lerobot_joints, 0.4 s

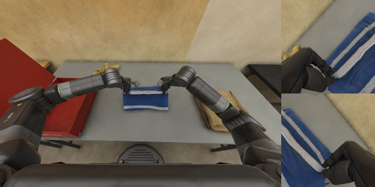R joints 45 39 -46 114 40 -85 36, 470 -148 116, -5 -2 -100, 95 29 -6, 0, tips 15 38 125, 21 51 126, 2 50 125, -13 47 122, -28 49 110. L joints 68 37 -77 114 43 -79 62, 464 84 116, -5 1 -100, -97 22 5, 0, tips 15 -35 125, 21 -49 125, 7 -51 126, -12 -47 122, -28 -49 109. Torso joints 316. Base. Head 0 52. Camera 81 0 599, 60 0 -80, 0 -100 0
{"right_j1.pos": 44.8, "right_j2.pos": 38.5, "right_j3.pos": -45.9, "right_j4.pos": 114.4, "right_j5.pos": 40.0, "right_j6.pos": -84.8, "right_j7.pos": 35.8, "right_grip.pos": 0, "right_thumb_x.pos": 15.1, "right_thumb_y.pos": 37.5, "right_thumb_z.pos": 124.6, "right_index_x.pos": 21.4, "right_index_y.pos": 50.9, "right_index_z.pos": 125.8, "right_middle_x.pos": 2.3, "right_middle_y.pos": 49.7, "right_middle_z.pos": 124.7, "right_ring_x.pos": -12.8, "right_ring_y.pos": 47.2, "right_ring_z.pos": 121.7, "right_little_x.pos": -28.0, "right_little_y.pos": 49.0, "right_little_z.pos": 109.5, "left_j1.pos": 68.1, "left_j2.pos": 37.0, "left_j3.pos": -77.2, "left_j4.pos": 113.7, "left_j5.pos": 42.6, "left_j6.pos": -79.1, "left_j7.pos": 62.4, "left_grip.pos": 0, "left_thumb_x.pos": 15.3, "left_thumb_y.pos": -35.1, "left_thumb_z.pos": 125.0, "left_index_x.pos": 21.2, "left_index_y.pos": -49.5, "left_index_z.pos": 125.4, "left_middle_x.pos": 6.6, "left_middle_y.pos": -51.0, "left_middle_z.pos": 125.5, "left_ring_x.pos": -12.4, "left_ring_y.pos": -47.0, "left_ring_z.pos": 122.0, "left_little_x.pos": -28.0, "left_little_y.pos": -48.9, "left_little_z.pos": 108.7, "t1.pos": 316.5, "forward.pos": 0.0, "left.pos": 0.0, "turn_left.pos": 0.0, "pan.pos": 0.1, "tilt.pos": 51.5}

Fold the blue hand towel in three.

{"right_j1.pos": 44.8, "right_j2.pos": 38.5, "right_j3.pos": -45.9, "right_j4.pos": 114.5, "right_j5.pos": 40.0, "right_j6.pos": -84.8, "right_j7.pos": 35.8, "right_grip.pos": 0, "right_thumb_x.pos": 21.0, "right_thumb_y.pos": 79.5, "right_thumb_z.pos": 100.4, "right_index_x.pos": 18.3, "right_index_y.pos": 25.8, "right_index_z.pos": 112.8, "right_middle_x.pos": 4.9, "right_middle_y.pos": 39.1, "right_middle_z.pos": 118.5, "right_ring_x.pos": -12.7, "right_ring_y.pos": 47.9, "right_ring_z.pos": 121.7, "right_little_x.pos": -27.9, "right_little_y.pos": 49.4, "right_little_z.pos": 109.5, "left_j1.pos": 68.1, "left_j2.pos": 37.0, "left_j3.pos": -77.2, "left_j4.pos": 113.8, "left_j5.pos": 42.6, "left_j6.pos": -79.1, "left_j7.pos": 62.4, "left_grip.pos": 0, "left_thumb_x.pos": 20.8, "left_thumb_y.pos": -78.1, "left_thumb_z.pos": 101.2, "left_index_x.pos": 18.2, "left_index_y.pos": -26.4, "left_index_z.pos": 113.3, "left_middle_x.pos": 4.8, "left_middle_y.pos": -39.3, "left_middle_z.pos": 119.2, "left_ring_x.pos": -12.4, "left_ring_y.pos": -47.0, "left_ring_z.pos": 122.0, "left_little_x.pos": -27.9, "left_little_y.pos": -49.3, "left_little_z.pos": 108.7, "t1.pos": 316.5, "forward.pos": 0.3, "left.pos": 0.0, "turn_left.pos": 0.0, "pan.pos": 0.0, "tilt.pos": 51.4}
